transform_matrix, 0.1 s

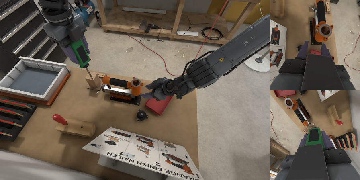R 431 -128 1238, 0 0 -100, 94 -34 0, 46. L 386 117 1000, -18 -65 -74, -98 21 5, 46. Base. Camera 717 141 1544, -51 -13 -85, -22 98 -2
right matrix: 0.342 0.940 -0.002 0.431 0.940 -0.342 0.003 -0.128 0.003 -0.003 -1.000 1.238; gripper: 0.046
left matrix: -0.124 -0.976 -0.180 0.386 -0.732 0.213 -0.648 0.117 0.670 0.052 -0.740 1.000; gripper: 0.046
base: 0.000 0.000 0.000

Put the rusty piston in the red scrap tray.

right matrix: 0.342 0.940 -0.001 0.432 0.940 -0.342 0.002 -0.128 0.002 -0.002 -1.000 1.239; gripper: 0.036
left matrix: -0.133 -0.964 -0.230 0.372 -0.608 0.263 -0.749 0.118 0.783 0.040 -0.621 1.020
